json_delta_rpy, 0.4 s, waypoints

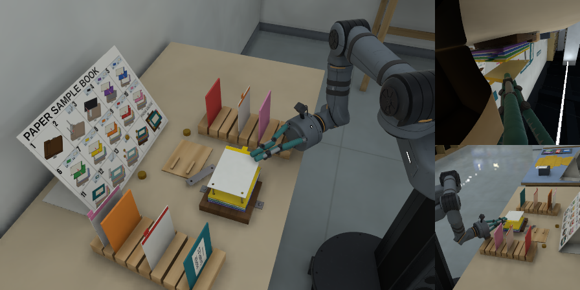R 499 31 98, 77 64 -5, -56 63 -54, 5. Base. Camera 514 709 832, 9 -69 -72, -99 -13 0

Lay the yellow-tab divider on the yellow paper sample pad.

{"arm": {"position": {"x": 0.5, "y": 0.6, "z": -9.4}, "rotation": {"roll": -0.8, "pitch": 0.6, "yaw": 0.4}, "grip": 0.00}}
